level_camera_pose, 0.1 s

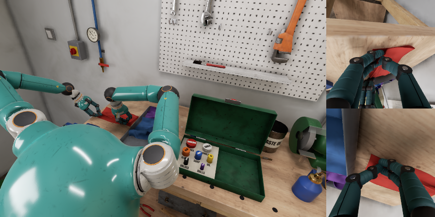R -190 640 813, 18 94 30, -98 20 -5, 0, tips 0 -3 142, 12 4 145, -12 5 146. L -371 642 884, 56 81 18, 17 -33 93, 0, tips 0 0 144, 12 -1 146, -12 -4 147. Base. Camera 665, 3 55 83, 100 -5 0
R452660453518594530402520495000t500500500i500500500m500500500 L407660471556581518517467593000t500500500i500500500m500500500 B500500500

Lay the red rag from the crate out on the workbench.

R453660453518594530402520495000t500511494i500490495m500488494 Lt500485491i500513493m500513493
